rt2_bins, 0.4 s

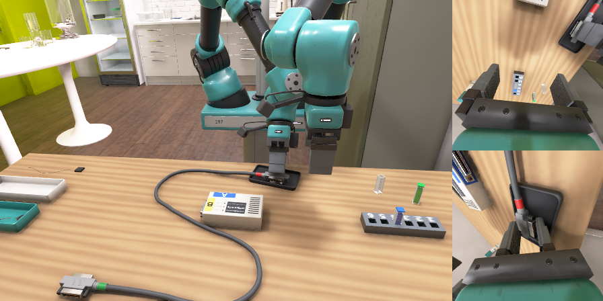R 596 70 29, 58 -4 -81, -81 6 -58, 31. L 738 142 156, 0 0 -100, -100 1 0, 94. Camera 1245 63 434, -86 -16 -48, -16 99 -5

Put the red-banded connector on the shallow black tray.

0 120 129 142 128 128 128 170 128 128 128 128 128 128 1
